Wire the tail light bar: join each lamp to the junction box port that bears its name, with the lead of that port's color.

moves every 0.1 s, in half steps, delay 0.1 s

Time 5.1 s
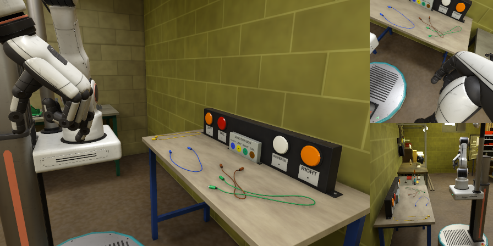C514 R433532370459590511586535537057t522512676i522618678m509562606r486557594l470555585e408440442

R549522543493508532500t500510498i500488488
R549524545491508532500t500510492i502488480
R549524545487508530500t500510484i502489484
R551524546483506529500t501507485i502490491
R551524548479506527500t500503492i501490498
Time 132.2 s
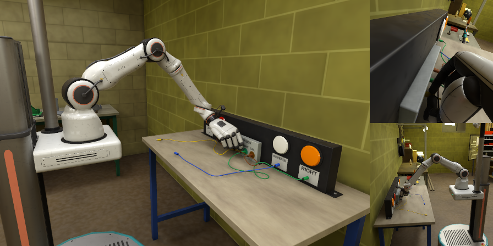C514 R570603531540591503542484411000t522554654i526578657m509564589r485561579l468560572e464480516

Rt500499500i500501500
hold
R500500498t500498500i500502500
Rt500497500i500502500
Rt500496500i500504500
Rt500496500i499504500
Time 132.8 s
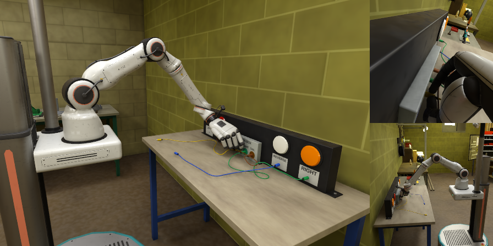C514 R570603531540592503543484411001t522551654i526581657m509564589r485561579l468560572e464480516

Rt500499500i499502500m500500501r500500501l500500501
Rt501501500m500499507r500499502l500499502
R496496498t502499500i500502499m500499508r500497508l501497507
R488486494t502496500i500505499m500500508r500498505l502497509
R478476487m499501506r500498509l501499505
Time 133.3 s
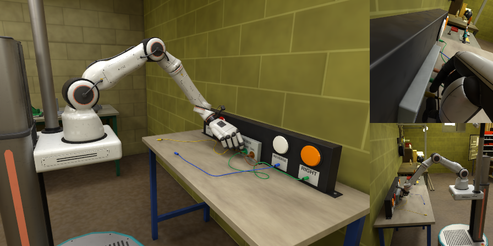C514 R570603531540592503542484411004t523548654i525585657m509563596r485559584l469557577e463479515

R463464479m499500503r500499507l500501504
R453460475m500500503r500499506l501500502
R459466479m500500503l501500502
R469478483500500500500r500499502l501499501
R484490490m500500502l501499501
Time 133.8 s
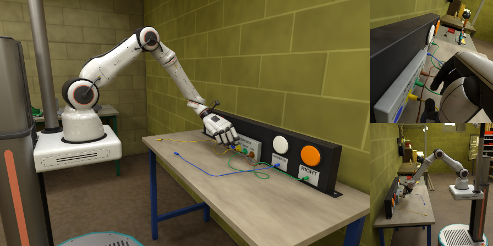C514 R560594526541591504543484411010t524545654i525589657m509563602r486558593l469557583e457467511

R496496496m500499502
Rl501499501
Rm500499502
R498498498l500500501
R492498498500494504500
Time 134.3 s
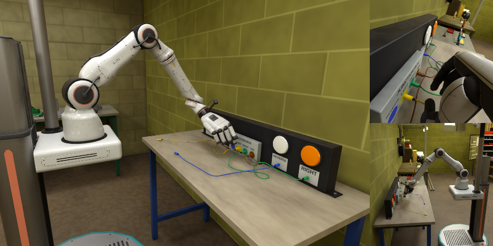C514 R559594526541591503543484411010t524545654i525589657m509562605r486557594l470555584e456467511

R486498496500488508500
R478496495498480512500
R474496495498474516500
R468498495499472518500
R466498497499470518500
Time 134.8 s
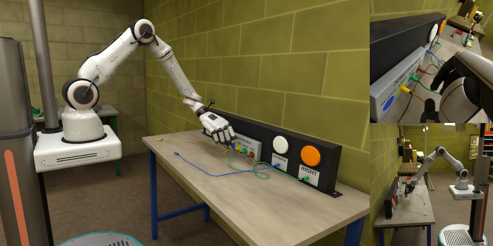C514 R554594525532595507556488418009t524545654i525589657m509562605r486557594l469556585e454462507

R464498497501468518500
R464496495501468518500
R462496495500468516500
R462498497500466514500
R460500495502466514500
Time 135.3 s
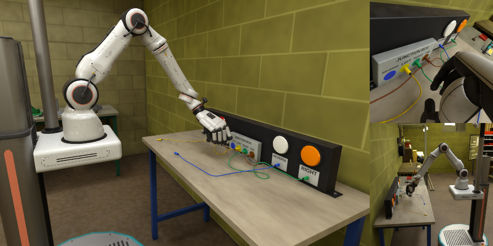C514 R543594525511598514581499441009t524545654i525589657m509562605r486557594l469556585e447453498

R462498495502466514500
R462498495502466512500
R460498497502466510500
R458498495504466510500
R458498497506466508500
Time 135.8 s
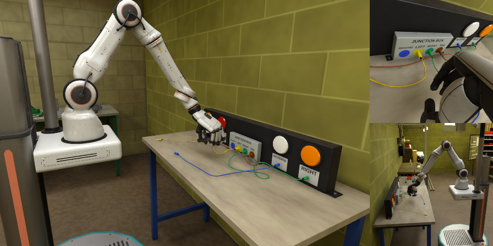C514 R531594525496599516595509470009t524545654i525589657m509562605r486557594l469556585e442447492

R458500497506464506500
R458500497504464506500
R458500495506466504500
R456502495508466504500
R456502495508464502500
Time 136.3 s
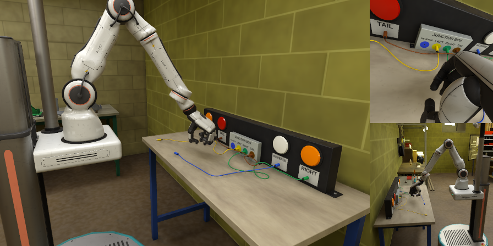C514 R519594525486597517599514504009t524545654i525589657m509562605r486557594l469556585e438444486

R456500497508464500500
R454502497508464498500
R456502497510466496500
R456502497512468496500
R456502497512468496500
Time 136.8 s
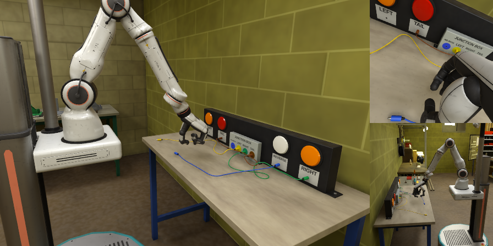C514 R508594524483597518592509538009t524545654i525589657m509562605r486557594l469556585e437443481

R456506497512468496500
R462510499512472496500
R470512499508480496500
R480512499506488498500
R490508500504494500500
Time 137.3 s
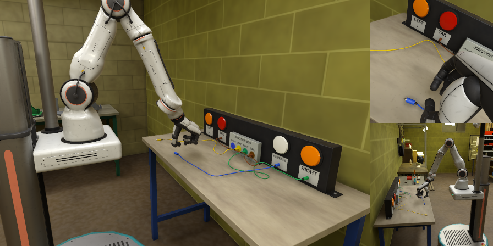C514 R498596525483596522580500560009t524545654i525589657m509562605r486557594l469556585e440444479

R496504498502498500500
hold
hold
R500498500
hold
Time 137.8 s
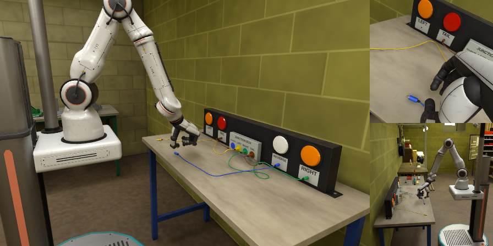C514 R497597525483596523579499561009t524545654i525589657m509562605r486557594l469556585e440444478

R496504504
R490514510
R484528516500498500500
R481540523
R483544521
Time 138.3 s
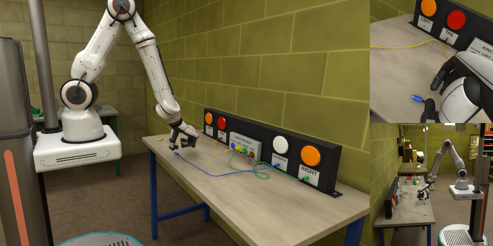C514 R495603528482596523579500562009t524545654i525589657m509562605r486557594l469556585e445447481

R488540512
R494532504500500500500
R496524500
R498512500
hold
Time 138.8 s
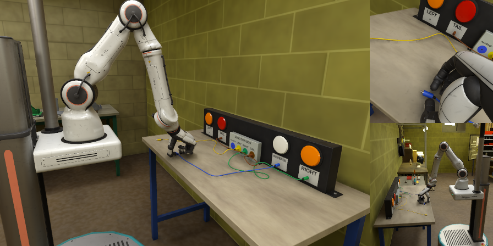C514 R493610530482596523578500562009t524545654i525589656m509562605r486557594l469556585e452452484

Rt500504501i500496501
hold
Ri500496501
R498504498t500502500i500495500
Rt500502500i500495500
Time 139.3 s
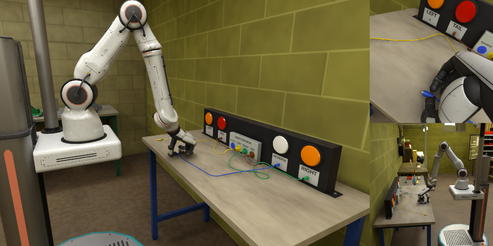C514 R493610530482596523578500562003t525549654i526584656m509562605r486557594l469556585e452452484

Ri500495500
Rt499502501i500496501
Rt499503501i500496501
Rt500499500i500501500
Rt500505498i501495497m500500498r500501497l501500498
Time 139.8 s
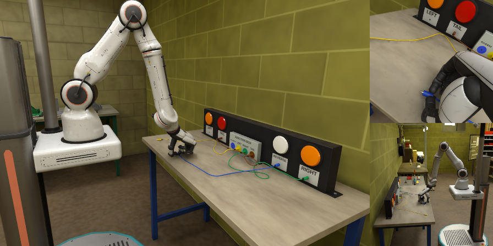C514 R493610530482596523578500562000t525551654i526579657m509562605r486557594l469556585e452452484

R498504500t501512494i502488493m500500495r500500496l501501496
Rt502516492i503484491r500500496
Rt502515493m500500495r500500496l501501496
Rt502516493i503485492m500500496r500500496l501501497
Rm500500496r500501496l501501497
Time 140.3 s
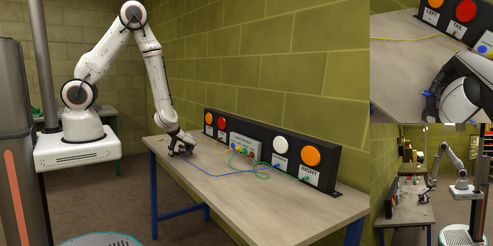C514 R493611530482596523578500562000t525552653i526577655m509562598r486557588l470557579e452452484

Rm500500496r500501496l500501497
Rm500500496r500501496l500501497
R500492500t502517493m500500496r500501496l500501497
R500472500m500500496r500501496l500501497
R506450500500504500500t502515493i503487493m500501496l500501497
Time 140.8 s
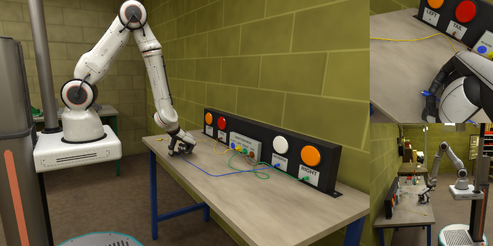C514 R493608530482596523579500562000t525553654i526578656m509562592r486558582l469559574e450451484

R516432500496514502500t501512494i502489494r500501497
R526438501492522506500t502513493i502487493m500502498r499502498
R534458503490528508500t502515492i501485491
R540476503488532508500t503516492r499502499
R542482503488534508500
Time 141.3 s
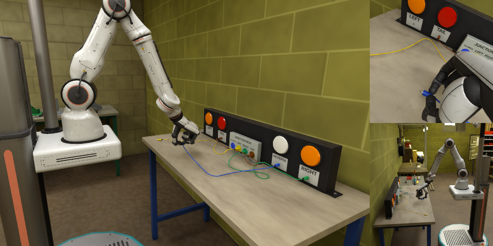C514 R501596531481596520590508543000t525553654i526578656m509564589r485560579l469560572e436443483

R540484503490536506500i503484491
R540484503490536504500
R538486503490536502500
R540486503492536500500
R538488503492536500500
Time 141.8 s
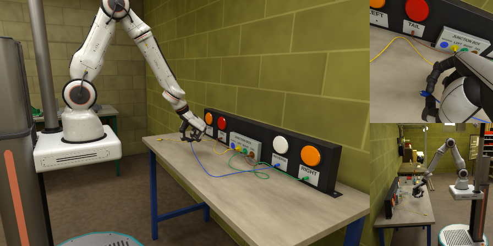C514 R511593531483597519598515513000t525552655i534576656m509564589r485561579l469560572e435443486

R538488503494536498500
R538490503494536496500t503517490
R540490503494536494500
R536492503494536494500
R534494503496536492500t504518490i495486490
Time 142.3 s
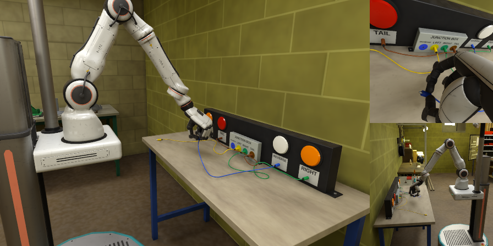C514 R522591532491598519597513478000t525552655i534576656m509564589r485561579l469560572e436444491

R536496503496536490500
R536498503496534490500
R532500503496534488500
R530500503498534486500t505518490i494486490
R532502503498534486500
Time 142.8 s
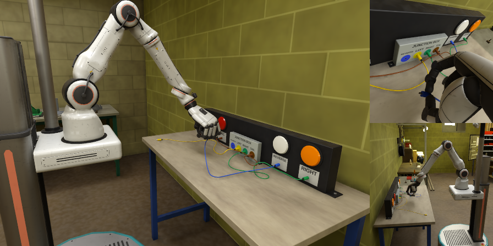C514 R533590533508598516583503444000t525552654i534576656m509564589r485561579l469560572e441449499

R532502503498534486500
R532504503498534484500t506518490i501486492
R530504503499532482500
R530506503499532480500
R530508505499532480500
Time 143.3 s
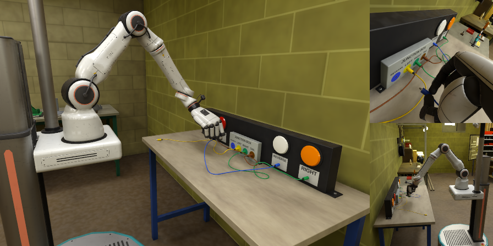C514 R542591534524596511563493423000t529552654i526577656m509564589r485561579l469560572e446456507

R536516509499528480500
R546530515499524482500
R545536517502518486500t501517491i503487493
R532530513502510492500
R518518507
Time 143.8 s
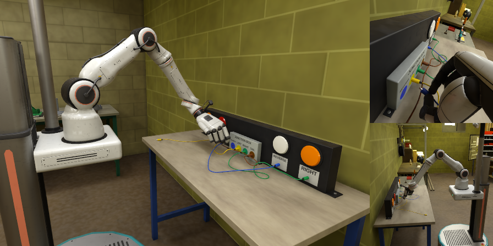C514 R555599537540592503542485411000t529553654i528577656m509564589r485561579l469560572e456472518

R506506502t500517490i501485491
Rt500515491i500487492
Rt500511494i499491495m500500499r500501499l500500499
Rt500507496i500495498
hold
